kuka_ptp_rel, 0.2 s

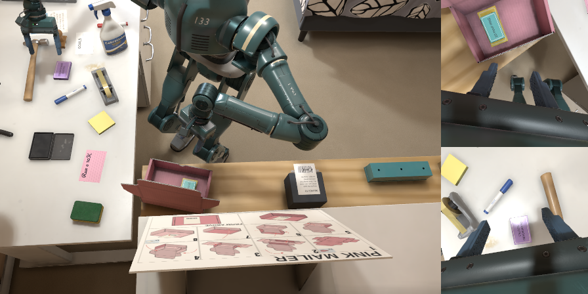R joints 80 101 -94 107 -75 55 -39, 374 -466 170, 35 28 -89, 61 -79 -1, 88. L joints 82 64 -78 137 -102 89 64, 363 210 232, 25 -4 -97, -14 -99 0, 55. Torso joints 374. Base. Camera 756 511 1223, -40 -19 -90, -58 81 8

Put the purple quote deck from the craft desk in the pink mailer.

R: PTP_REL {A1 -3.17, A2 0.95, A3 -4.66, A4 -1.04, A5 1.45, A6 -6.87, A7 -4.71}
L: PTP_REL {A1 -0.04, A2 0.08, A3 -0.01, A4 -0.03, A5 -0.01, A6 -0.07, A7 -0.10}
